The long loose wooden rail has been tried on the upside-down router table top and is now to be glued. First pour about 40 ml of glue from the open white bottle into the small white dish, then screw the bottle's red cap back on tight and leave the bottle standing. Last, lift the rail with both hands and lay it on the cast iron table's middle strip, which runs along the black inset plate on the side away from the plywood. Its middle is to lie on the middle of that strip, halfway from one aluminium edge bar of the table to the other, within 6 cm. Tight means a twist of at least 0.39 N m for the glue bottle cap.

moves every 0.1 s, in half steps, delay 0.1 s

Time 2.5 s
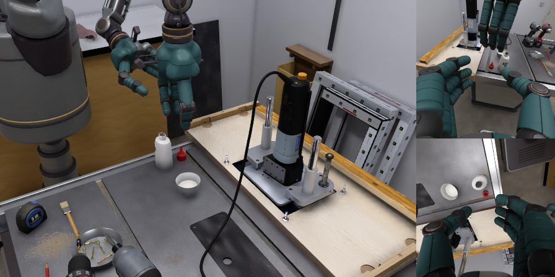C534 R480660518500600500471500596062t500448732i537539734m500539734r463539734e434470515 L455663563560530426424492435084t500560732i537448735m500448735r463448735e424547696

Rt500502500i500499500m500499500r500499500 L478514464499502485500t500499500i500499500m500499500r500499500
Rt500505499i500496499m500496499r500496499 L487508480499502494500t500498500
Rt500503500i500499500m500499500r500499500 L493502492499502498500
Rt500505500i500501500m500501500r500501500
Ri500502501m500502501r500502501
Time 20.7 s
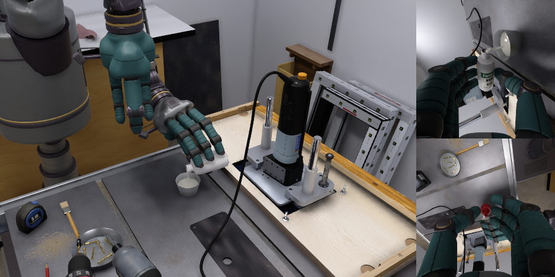C534 R454638473500600500477500597028t500471732i537525734m500527735r463525734e403457511 L500681487559535427495592540042t500537731i537469734m500466735r463468735e423545576

hold
hold
hold
hold
hold
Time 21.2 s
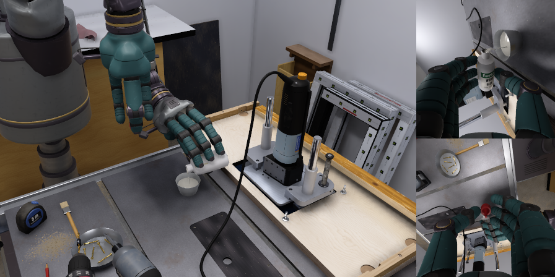C534 R454638473500600500477500597028t500471732i537525734m500527735r463525734e403457511 L500681487559535427495592540042t500537731i537469734m500466735r463468735e423545576

hold
hold
L496494502501500497500
L496494500503502496500
hold
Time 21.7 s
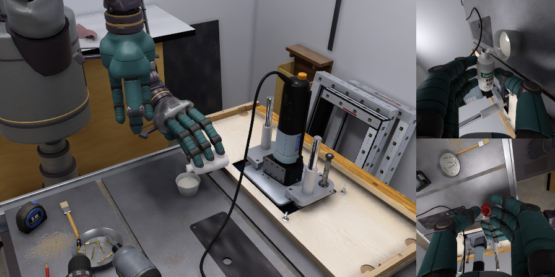C534 R454638473500600500477500597028t500471732i537525734m500527735r463525734e403457511 L500681488559535427496591540042t500537731i537469734m500466735r463468735e423544576

hold
L498494501501500497500
hold
L496496500503502496500
L496496500504502495500
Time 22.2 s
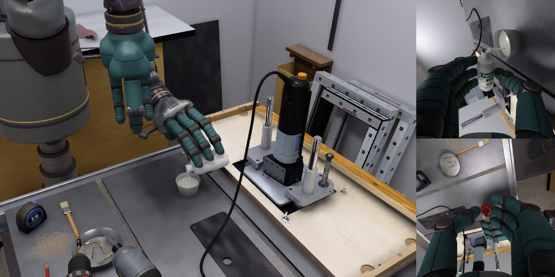C534 R454638473500600500477500597028t500471732i537525734m500527735r463525734e403457511 L500681487559534427498591541042t500537731i537469734m500466735r463468735e422544575

L497494499504502495500
hold
L497494499501500497500
hold
L496496500501500497500
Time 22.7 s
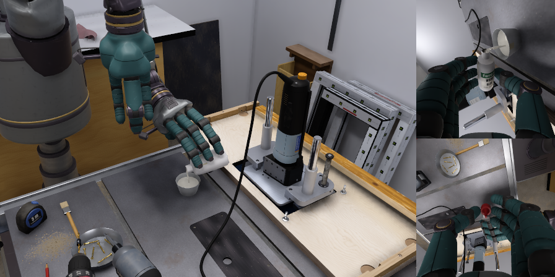C534 R454638473500600500477500597028t500471732i537525734m500527735r463525734e403457511 L500680487559535427502590544042t500537731i537469734m500466735r463468735e421544574

hold
L497498504493496508500
L499502507484492520500
L499504512479488525500
L499502512478488526500
